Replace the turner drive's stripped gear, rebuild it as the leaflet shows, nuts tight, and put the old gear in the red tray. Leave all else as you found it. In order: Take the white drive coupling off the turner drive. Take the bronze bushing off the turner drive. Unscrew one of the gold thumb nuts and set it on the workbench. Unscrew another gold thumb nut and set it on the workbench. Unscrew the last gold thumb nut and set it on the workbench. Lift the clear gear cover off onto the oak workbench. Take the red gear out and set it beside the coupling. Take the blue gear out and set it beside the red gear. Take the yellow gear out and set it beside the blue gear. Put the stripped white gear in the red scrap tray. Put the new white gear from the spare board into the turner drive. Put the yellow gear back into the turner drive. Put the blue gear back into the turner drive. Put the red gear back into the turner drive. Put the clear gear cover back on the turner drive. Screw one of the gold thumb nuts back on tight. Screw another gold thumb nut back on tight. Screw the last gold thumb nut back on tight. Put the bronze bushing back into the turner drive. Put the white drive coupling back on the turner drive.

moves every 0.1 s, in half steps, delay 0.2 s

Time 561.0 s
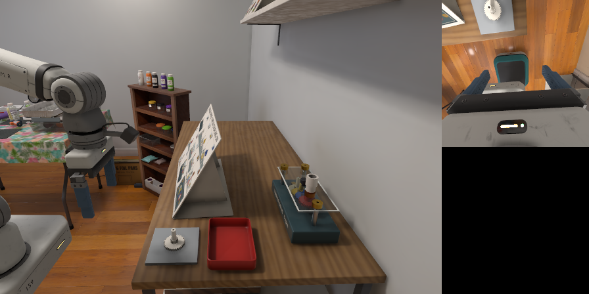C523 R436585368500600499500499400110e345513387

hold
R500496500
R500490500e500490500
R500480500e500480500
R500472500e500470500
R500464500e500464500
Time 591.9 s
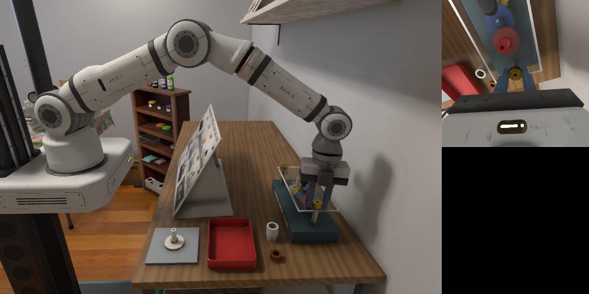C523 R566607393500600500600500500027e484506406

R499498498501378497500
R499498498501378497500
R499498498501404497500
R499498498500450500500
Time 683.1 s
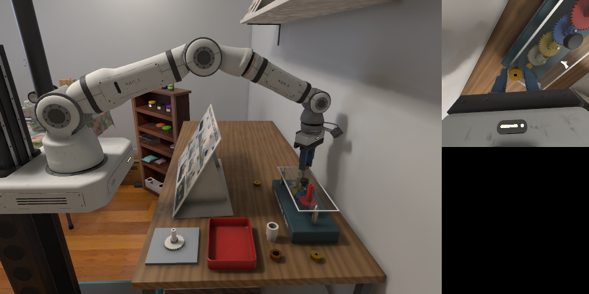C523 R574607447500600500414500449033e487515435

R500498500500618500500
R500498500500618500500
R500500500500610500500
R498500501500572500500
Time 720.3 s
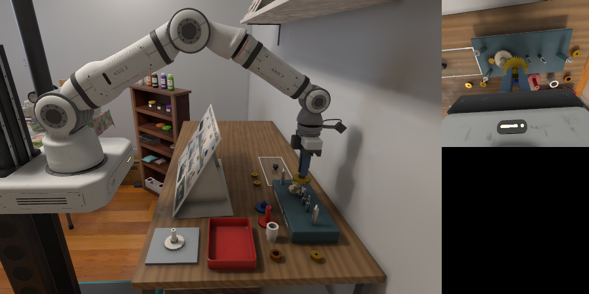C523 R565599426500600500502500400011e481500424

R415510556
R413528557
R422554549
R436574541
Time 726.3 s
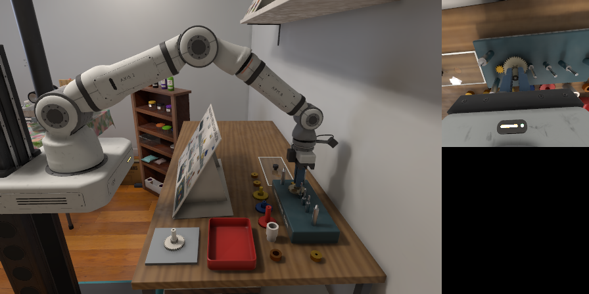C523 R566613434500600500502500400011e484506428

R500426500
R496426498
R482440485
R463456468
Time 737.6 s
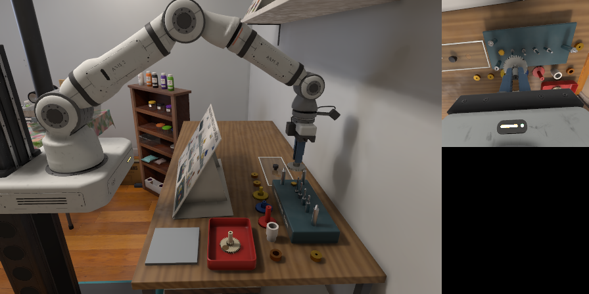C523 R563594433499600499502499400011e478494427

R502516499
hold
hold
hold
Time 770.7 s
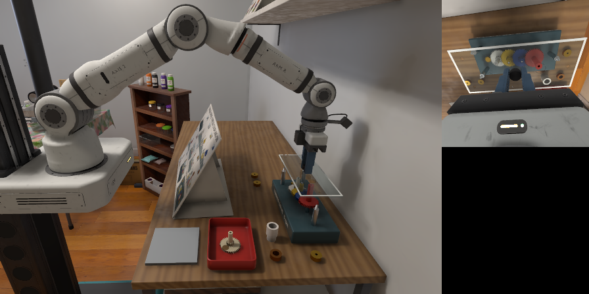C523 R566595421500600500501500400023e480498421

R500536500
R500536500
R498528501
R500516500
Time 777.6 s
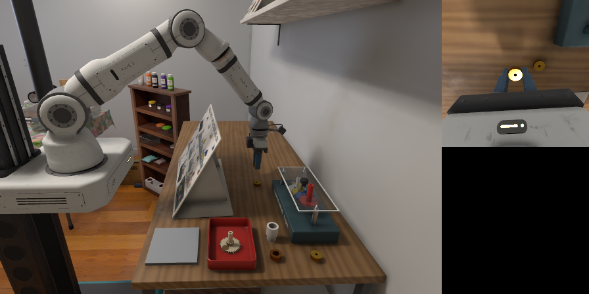C523 R537619477500600500511500401026e474498453

R541432467500428500500
R549444460500412500500
R553454456500400500500
R558464453500390500500
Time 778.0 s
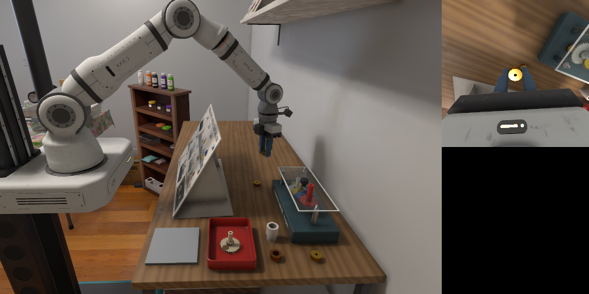C523 R546603470500600500561500421026e472492446

R563474450500386500500
R565484449500382500500
R565490449502382499500
R563496450502382499500
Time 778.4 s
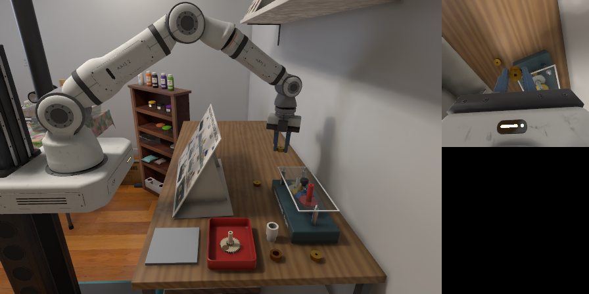C523 R559597460499600500600501490026e477497441

R560504452501386497500
R552518458501404497500
R541526467501426497500
R522530483500456500500
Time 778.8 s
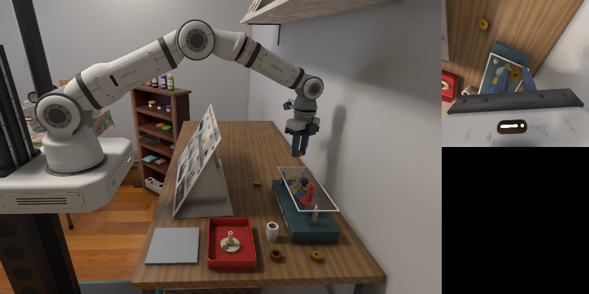C523 R570597451500600500581500558026e483505437

R509526492500482500500
R502516499
hold
R498498501499500498500
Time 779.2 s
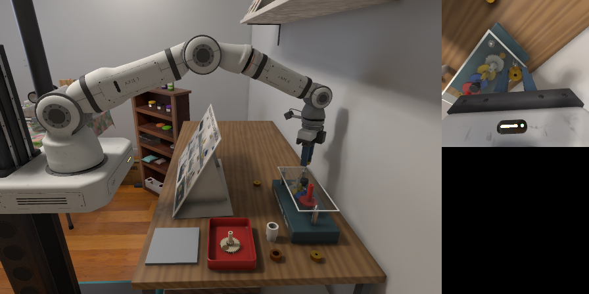C523 R574603447499600500562500578026e487514435

hold
hold
R499508498
R500518500
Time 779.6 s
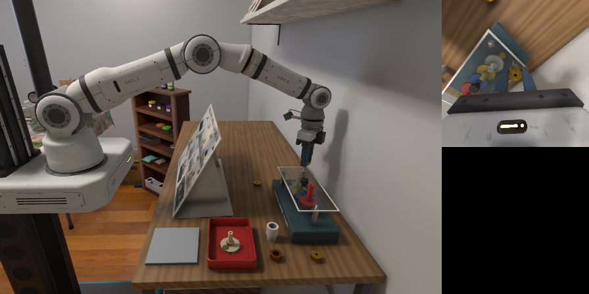C523 R574603447500600500562500578026e487513435

R500518500
R500512500
hold
hold
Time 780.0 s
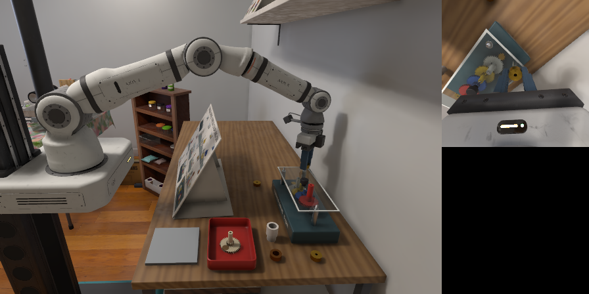C523 R574606447500600500562500578027e487515435

R502500499500546500500
R502500499500594500500
R502500499500616500500
R500500500500620500500
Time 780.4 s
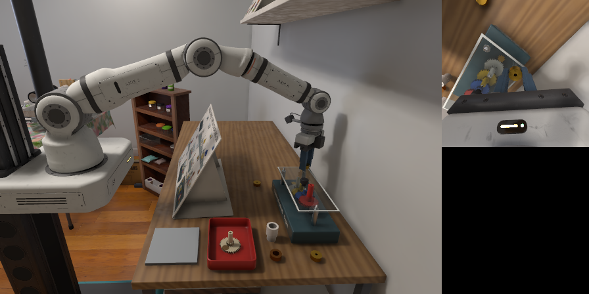C523 R574606447500600500578500563026e488515435

R500500500500620500500
R500500500498618501500
R500500500498618501500
R500500500500618500500
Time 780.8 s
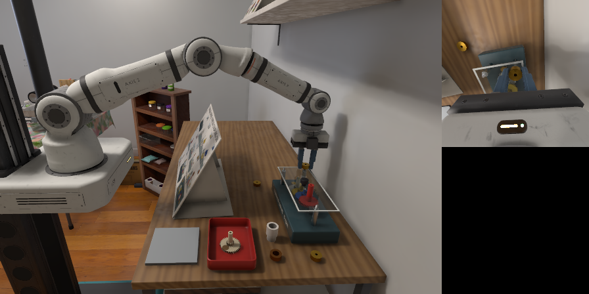C523 R574607447500600500596500472026e487515435

R500500500500618500500
R500500500501618502500
R500500500501618502500
R500500500499618503500
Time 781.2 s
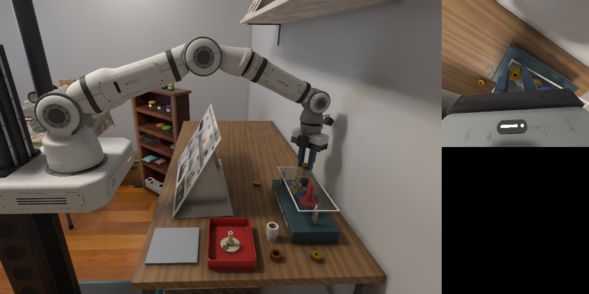C523 R574607447501600500542500409026e487515435

R500500500501620502500
R500500500500620500500
R502500499500618500500
R502500499500618500500
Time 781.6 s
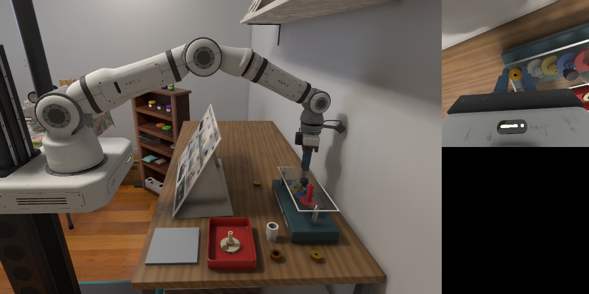C523 R574607447500600500458500409026e487515435

R500500500498618501500
R499500498500618500500
R499500498500618500500
R500498500499618503500
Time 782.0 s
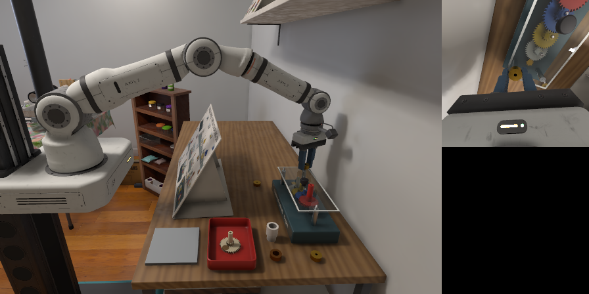C523 R574607447500600500408500462026e487515435

R500498500499618503500
R500498500498610501500
R500498500500572500500
hold
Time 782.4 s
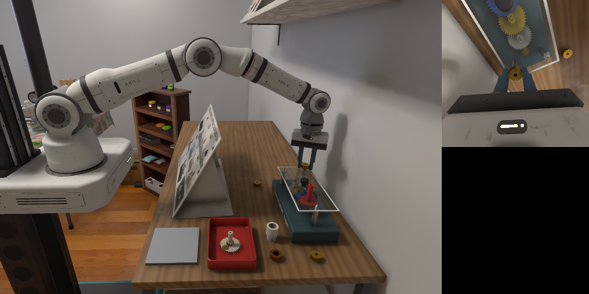C523 R574607447500600500415500552026e487515435

hold
hold
R500500500500498500510
R500500500500490500507
R499500498500452500500
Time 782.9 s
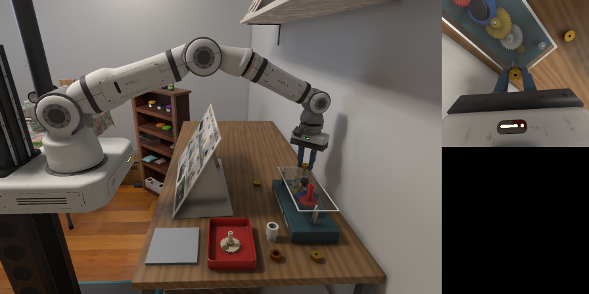C523 R574607447500600500422500562026e487515435

R499500498500410500500
R500498500500388500500
R500498500500384500500
R500500500500382500500
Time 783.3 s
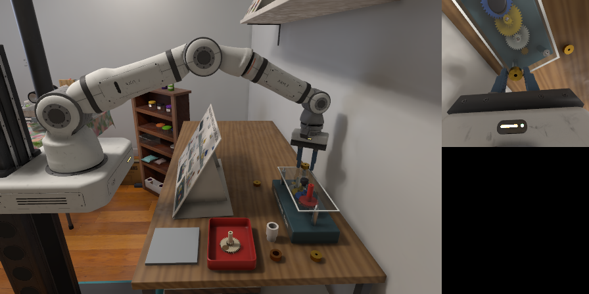C523 R574607447500600500406500533033e487515435

R500500500502382499500
R500500500502382499500
R500498500500382500500
R497498499500382500500
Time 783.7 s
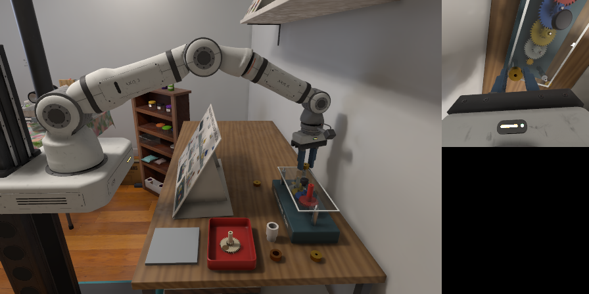C523 R574607447500600500413500451033e487515435

R498500501500382500500
R500500500500382500500
R500500500500382500500
R500500500500382500500
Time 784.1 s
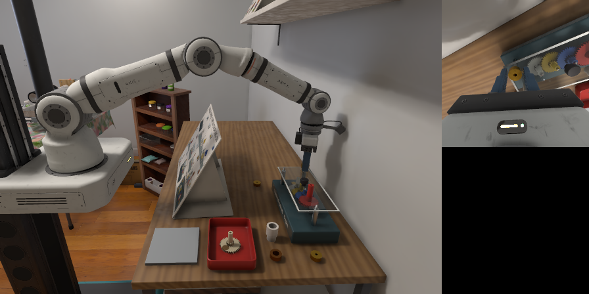C523 R574607447500600500480500402033e487515435

R499498498502382499500
R500498500502382499500
R500498500500382500500
R500500500500382500500
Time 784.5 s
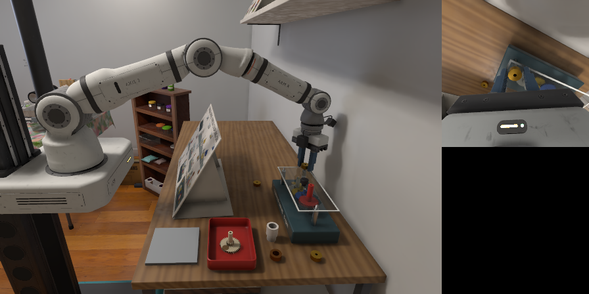C523 R574607447500600500569500428033e488515435

R500500500500382500500
R499500498502382499500
R498500501502382499500
R500498500502382499500
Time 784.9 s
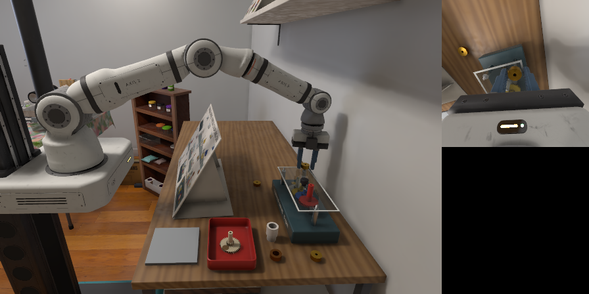C523 R574607447500600500600500505033e488516435

R500498500501388497500
R499500498499428498500
hold
R500500500500496500500
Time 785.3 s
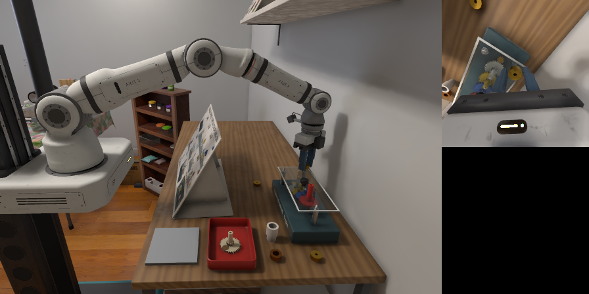C523 R574607447500600500566500575033e487515435

hold
R500498500
R498498501500502500467
hold
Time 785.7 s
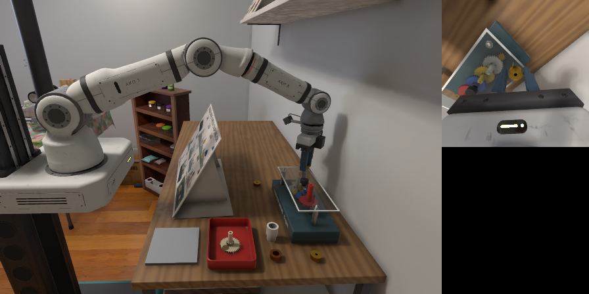C523 R574607447500600500562500579033e488515435

R500500500
R500500500500504500500
R500500500500512500500
R500500500500548500500
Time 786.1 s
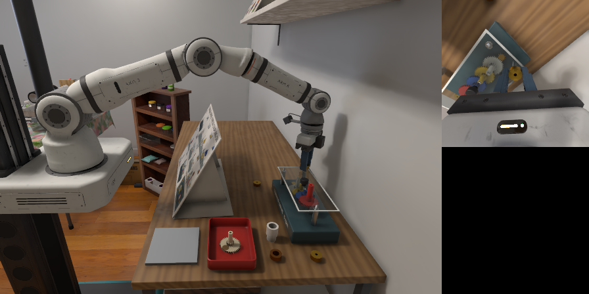C523 R574607447500600500562500578027e487515435

R500500500500586500500
R500500500500610500500
R500500500500616500500
R500500500498618501500
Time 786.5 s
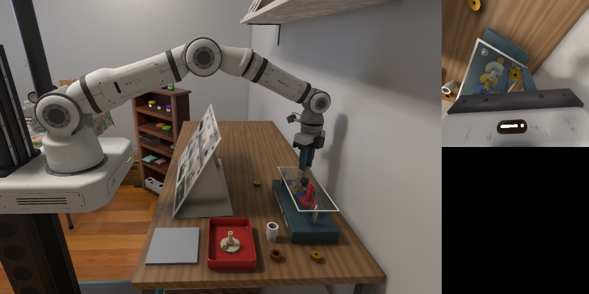C523 R574607447500600500585500553026e487515435

R500500500499618503500
R500500500501618502500
R500500500500618500500
R500500500499618503500
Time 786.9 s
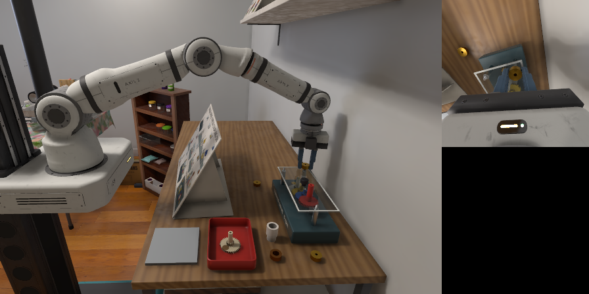C523 R574607447500600500596500472026e487515435

R502500499501618502500
R502500499500618500500
R502500499500618500500
R502500499500618500500
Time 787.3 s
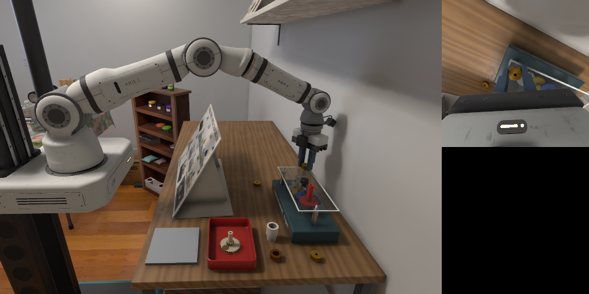C523 R574607447500600500542500409026e487515435

R502500499500620500500
R502500499498620501500
R502500499498618501500
R501500497500618500500
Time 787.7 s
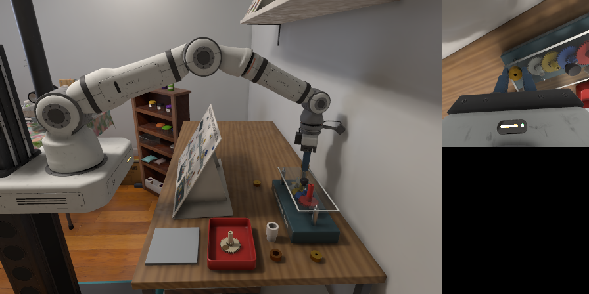C523 R574607447500600500459500409026e487515435

R501500497500618500500
R501500497498618501500
R501500497498618501500
R501500497499618503500
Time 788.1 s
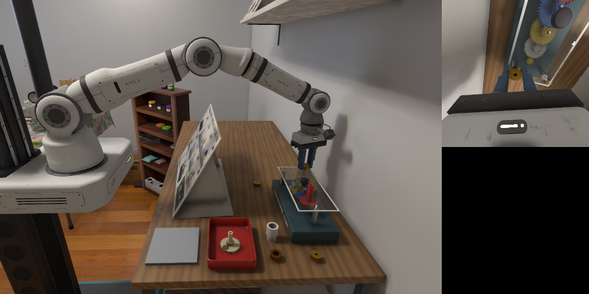C523 R574607447501600500402501482026e487515435

R501500497499610503500
R501500497500572500500
R499500498500528500500
hold
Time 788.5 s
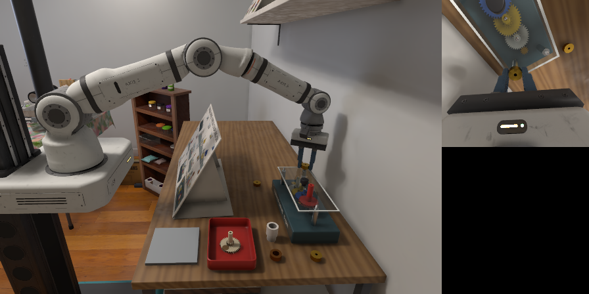C523 R574607447500600500415500552026e488515435

hold
R499500498500498500510
R499500498500490500507
R499500498500452500500
R499500498500410500500
